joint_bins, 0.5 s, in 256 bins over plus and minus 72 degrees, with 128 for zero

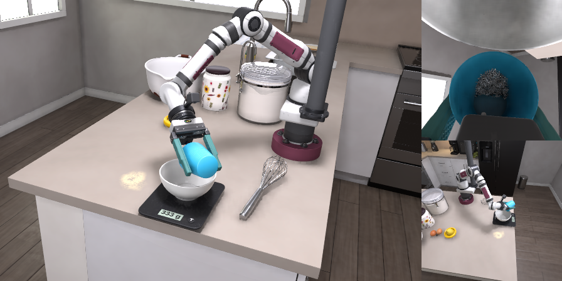R joints -47 54 83 49 81 24, 171 501 145, -62 63 -47, -71 -70 -1, 68. Camera -86 1289 625, 27 -86 -44, -94 -33 8

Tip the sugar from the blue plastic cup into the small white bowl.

135 138 125 132 153 105 185
